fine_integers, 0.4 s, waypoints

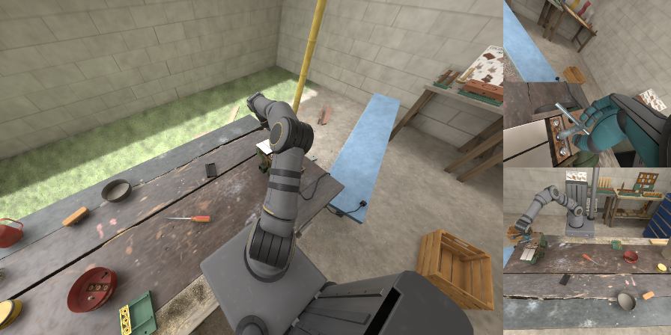R 376 -342 1015, 0 0 -100, -89 -46 0, 22, tips 13 22 104, 20 57 105, 5 57 105. Base. Head -38 52. Camera -1 111 1560, 49 -39 -78, -62 -78 0
37618,-34188,101494,26813,-16369,10,2228,1288,2198,10426,1993,5684,10498,531,5687,10495,0,0,0,-6689,8994

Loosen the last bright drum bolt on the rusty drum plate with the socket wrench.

37825,-34525,99566,26944,-16173,-10,2137,1282,2230,10462,2011,5616,10510,530,5640,10512,19,-4,0,-6532,8989
